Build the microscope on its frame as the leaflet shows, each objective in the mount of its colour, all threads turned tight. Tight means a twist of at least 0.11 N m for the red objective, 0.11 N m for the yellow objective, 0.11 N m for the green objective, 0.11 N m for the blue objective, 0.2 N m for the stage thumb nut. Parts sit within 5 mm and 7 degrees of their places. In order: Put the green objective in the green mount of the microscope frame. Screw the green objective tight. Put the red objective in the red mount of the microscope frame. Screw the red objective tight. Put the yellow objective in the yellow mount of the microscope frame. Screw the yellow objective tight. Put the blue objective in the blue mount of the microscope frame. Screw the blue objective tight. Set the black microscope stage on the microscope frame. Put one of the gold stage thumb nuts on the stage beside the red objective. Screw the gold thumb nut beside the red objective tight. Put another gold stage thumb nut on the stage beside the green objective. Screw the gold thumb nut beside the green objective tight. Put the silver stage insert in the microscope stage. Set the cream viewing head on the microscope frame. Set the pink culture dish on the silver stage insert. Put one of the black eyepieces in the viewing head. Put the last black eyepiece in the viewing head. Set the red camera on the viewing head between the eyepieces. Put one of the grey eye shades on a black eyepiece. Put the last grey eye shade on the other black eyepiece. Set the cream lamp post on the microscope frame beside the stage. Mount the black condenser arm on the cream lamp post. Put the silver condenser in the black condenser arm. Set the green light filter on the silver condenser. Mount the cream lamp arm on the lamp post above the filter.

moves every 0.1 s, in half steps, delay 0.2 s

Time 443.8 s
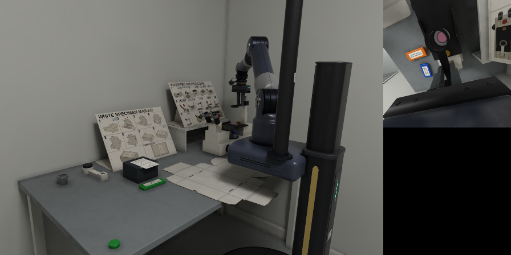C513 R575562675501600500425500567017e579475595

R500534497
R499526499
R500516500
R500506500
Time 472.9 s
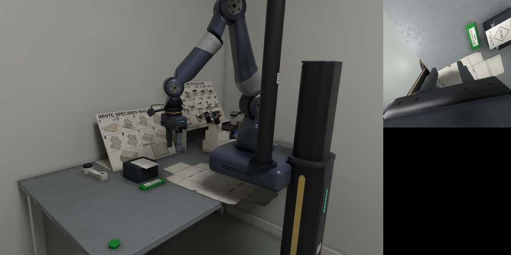C513 R479578484501600501439500579051e526451496

R450530405499502501500
R451532404499502501500
R455530411499504501500
R459528416
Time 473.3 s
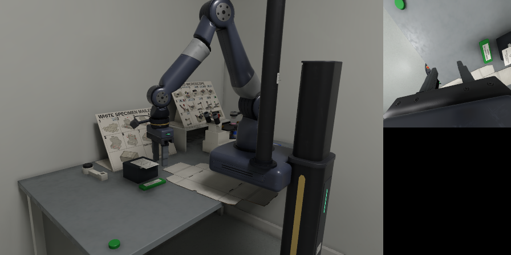C513 R469585463501600501441500581051e515459484

R467524433
R478516455499502501500
R488508478
hold
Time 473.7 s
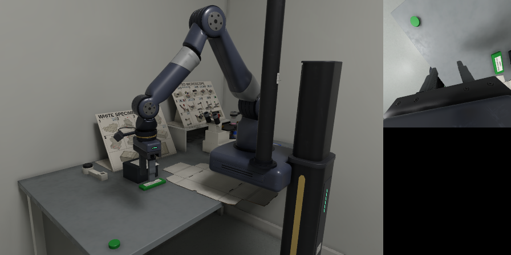C513 R462590448501600501443500582051e509466476

hold
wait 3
R501498504
R503498506
hold
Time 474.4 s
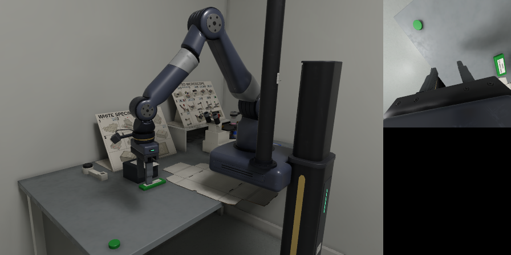C513 R462590447500600501443500582051e508467475

hold
hold
R491508481
R481516461
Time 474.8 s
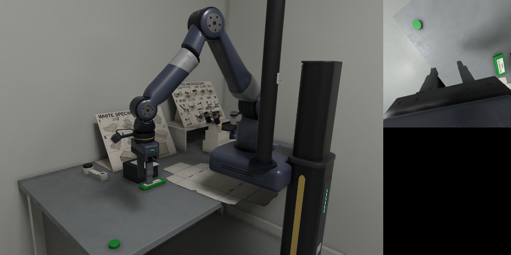C513 R462590448500600501443500582051e508467475

R472524442500502500500
R467530430
R466536423499502501500
R463538423499502501500
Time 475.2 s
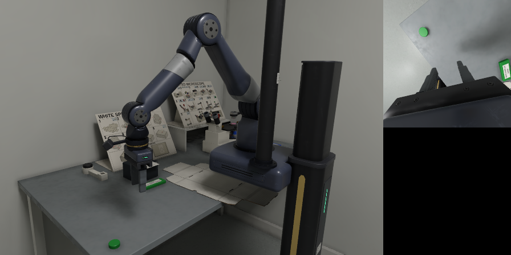C513 R456595436500600501444500583051e504475468

R466542426499502501500
R467546430499502501500
R476546446
R482544462499502501500
